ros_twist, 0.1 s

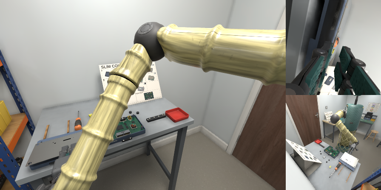R 757 12 61, 87 -41 -26, 24 -11 97, 16. Base. Camera 329 110 472, 57 -70 -44, -77 -63 1

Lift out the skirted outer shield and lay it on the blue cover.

twist: {linear: {x: -0.011, y: 0.008, z: -0.048}, angular: {x: 0.00, y: 0.00, z: 0.00}}
gripper: {position: 0.016}
cmd_vel: {linear: {x: 0.000, y: 0.000}, angular: {z: 0.00}}
